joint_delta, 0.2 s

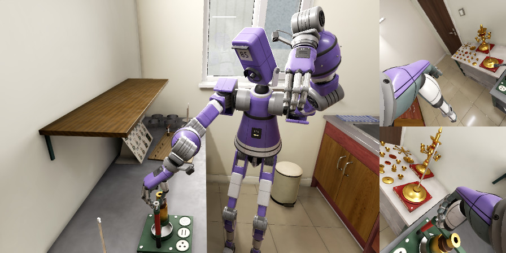R joints 89 15 -42 50 10 -89 66, 699 -254 228, 2 -2 -100, 64 -77 3, 16, tips 15 29 125, 25 59 126, 6 60 125, -10 43 56. L joints 131 12 -42 54 48 -112 26, 586 121 620, 0 0 -100, -100 0 0, 96, tips 15 12 123, 21 -106 124, 4 -106 125, -13 -107 122. Torso joints 471. Base. Camera 1240 104 783, -85 -36 -38, -39 92 0

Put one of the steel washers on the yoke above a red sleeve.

R495498499492497510503485t501510498i499493498m501496498r500500500 B500500500
